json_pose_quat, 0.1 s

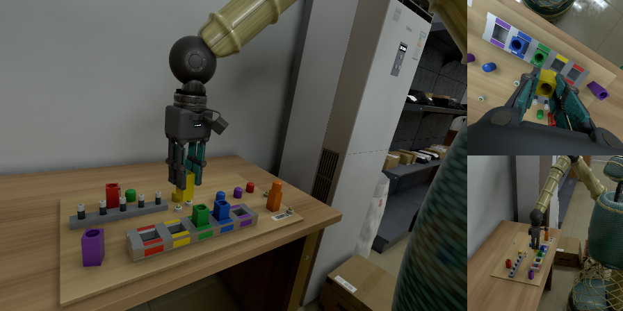R 567 199 147, 0 -1 -100, -9 100 -1, 27. Camera 162 448 355, 69 -65 -30, -65 -75 13
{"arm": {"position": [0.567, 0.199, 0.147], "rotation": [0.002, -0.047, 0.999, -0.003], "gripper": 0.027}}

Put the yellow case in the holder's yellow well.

{"arm": {"position": [0.550, 0.220, 0.133], "rotation": [0.004, 0.041, 0.999, 0.000], "gripper": 0.018}}
